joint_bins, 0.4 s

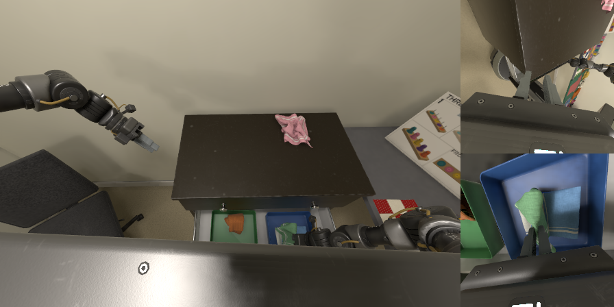R joints 32 42 -119 80 2 -24 -73, 253 -308 111, 16 19 -97, 9 -98 -18, 7. L joints 91 56 -113 96 -49 34 -60, 474 299 524, -16 -62 -77, -20 -74 64, 26. Torso joints 931. Base. Camera 120 3 1050, 54 2 -84, 4 -100 0

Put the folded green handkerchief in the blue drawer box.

128 124 121 98 127 165 135 12 128 128 128 128 128 128 128 60 128 128 128 128
